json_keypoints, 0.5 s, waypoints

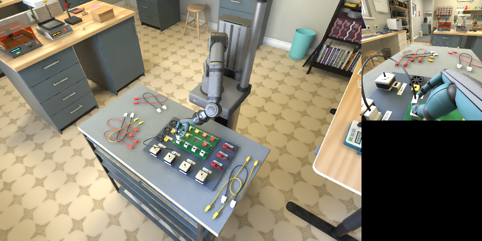R 507 94 921, 68 -1 -73, -7 -100 -5, 5, tips 9 28 104, 13 53 106, 6 38 54. Base. Camera 1009 553 1758, -51 -45 -73, -62 78 -5
{"arm": {"points": [425.8, 95.7, 1009.3, 508.3, 107.0, 922.0, 506.5, 81.6, 920.8], "thumb": [8.8, 27.5, 104.1], "index": [13.4, 53.5, 105.8], "middle": [5.8, 37.7, 54.2]}, "base": [0.0, 0.0, 0.000]}

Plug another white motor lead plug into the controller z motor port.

{"arm": {"points": [425.4, 95.7, 999.4, 507.8, 104.0, 911.9, 506.2, 84.1, 910.8], "thumb": [9.8, 35.2, 102.3], "index": [14.2, 46.3, 104.0], "middle": [5.8, 37.8, 54.3]}, "base": [0.0, 0.1, 0.000]}
